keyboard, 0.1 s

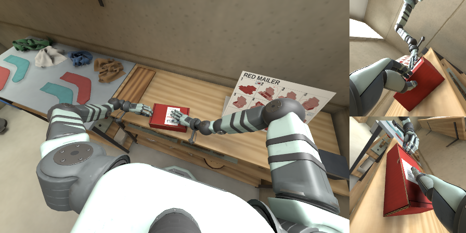R 41 703 316, -17 97 16, -70 -23 67, 26, tips 47 87 62, 22 121 81, 3 132 82, -15 123 80. L -155 670 362, 68 73 -8, -72 68 11, 17, tips 13 -27 105, 18 -56 106, 3 -58 105, -10 -53 102. Base. Head 18 62. Camera 1513, 0 89 47, 100 0 0

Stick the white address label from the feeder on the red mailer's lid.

R> x1 L> x15 index 0 1 0 middle 0 1 0 ring 0 1 0
